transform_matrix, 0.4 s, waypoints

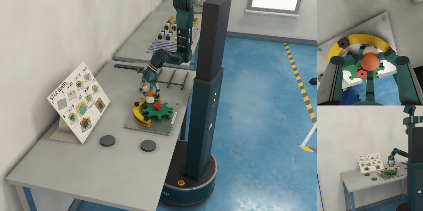R 141 265 116, 0 0 -100, -61 -79 0, 42, tips 0 -28 152, 26 15 152, -26 15 152. Base. Camera -635 1573 1053, 40 -73 -56, -87 -49 2
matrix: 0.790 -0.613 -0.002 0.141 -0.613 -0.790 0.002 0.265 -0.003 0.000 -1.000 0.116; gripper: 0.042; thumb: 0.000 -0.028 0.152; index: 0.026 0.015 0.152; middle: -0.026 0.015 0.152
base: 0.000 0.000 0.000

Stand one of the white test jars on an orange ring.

matrix: 0.789 -0.614 -0.002 0.140 -0.614 -0.789 0.003 0.264 -0.003 -0.001 -1.000 0.101; gripper: 0.027; thumb: 0.000 -0.015 0.148; index: 0.010 0.005 0.145; middle: -0.011 0.006 0.146
